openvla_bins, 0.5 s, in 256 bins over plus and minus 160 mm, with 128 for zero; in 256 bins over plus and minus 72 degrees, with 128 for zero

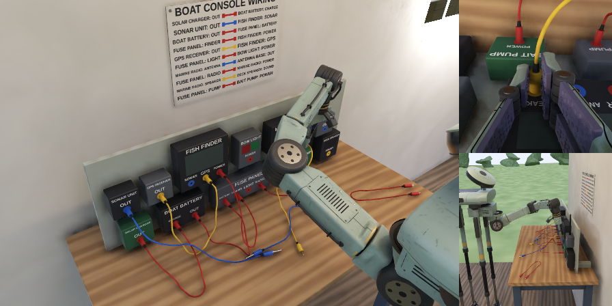R 265 -47 1254, -13 72 68, -81 33 -49, 11. Base. Camera 853, 1 -83 -56

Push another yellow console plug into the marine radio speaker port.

131 131 125 128 128 128 1 128 128 128
